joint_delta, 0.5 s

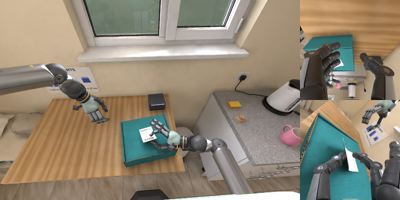R joints -10 17 -1 104 -69 3 45, 419 -35 142, 30 93 -21, 62 -2 79, 12, tips 0 -17 144, 23 91 138, 0 13 146, -23 91 138. L joints 103 50 -120 100 -53 17 -39, 539 223 204, 0 -35 -94, 100 0 1, 47, tips 0 33 145, 23 -31 146, 0 -31 147, -23 -31 147. Torso joints 885. Base. Camera 133 -4 770, 66 -4 -75, -6 -100 0

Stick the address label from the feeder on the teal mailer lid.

R424539518593547488484523t500485500i500511491m500508500r500510492 L500482505510487481533492t500492498i500504499m500504499r500504499 B500500500
